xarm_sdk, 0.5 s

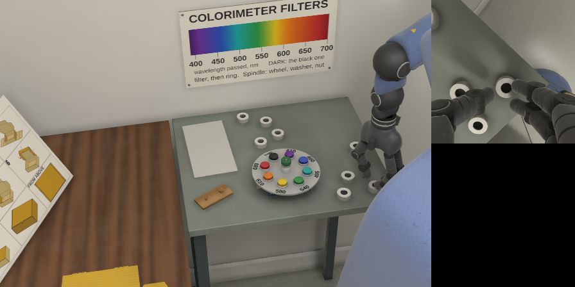R 494 -233 48, 0 0 -100, -95 -31 -1, 22, tips 0 -23 177, 15 21 178, -15 21 178. Camera -438 681 1226, 69 -33 -64, -47 -88 -5
arm.set_servo_cartesian([494.0, -232.5, 47.8, -179.6, 0.2, -71.9])
arm.set_gripper_position(122)
arm.move_thumb(0.0, -23.2, 177.0)
arm.move_index(15.2, 21.1, 177.9)
arm.move_middle(-15.2, 21.0, 177.8)

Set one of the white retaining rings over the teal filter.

arm.set_servo_cartesian([491.6, -235.4, 45.3, -179.9, 0.0, -71.7])
arm.set_gripper_position(189)
arm.move_thumb(0.0, -29.2, 176.0)
arm.move_index(15.2, 28.1, 177.9)
arm.move_middle(-15.2, 28.0, 177.8)
